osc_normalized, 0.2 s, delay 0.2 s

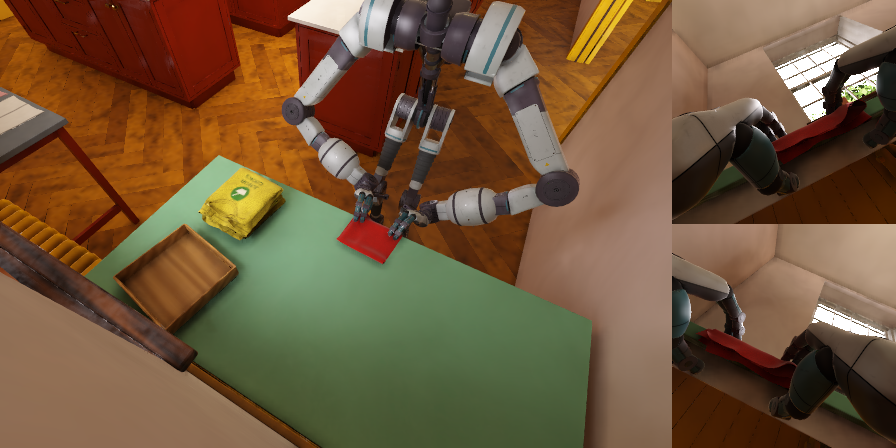R 551 10 -18, 94 24 -25, 25 6 97, 64, tips 21 16 153, 30 100 155, 6 100 155. L 551 150 -19, 94 -23 -25, -25 6 -97, 64, tips 22 -16 153, 30 -100 155, 5 -101 155. Base. Camera 1228 254 974, -51 -26 -82, -49 87 2

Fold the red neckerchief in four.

[0.000, 0.000, 0.000, 0.000, 0.000, 0.000, -0.08, 0.000, 0.000, 0.000, 0.000, 0.000, 0.000, 0.000, 0.000, 0.000, -0.001, 0.000, -0.007, 0.000, 0.000, 0.000, -0.08, 0.000, 0.000, 0.000, 0.000, 0.000, 0.000, 0.000, 0.000, 0.000, 0.000, 0.000, 0.000]
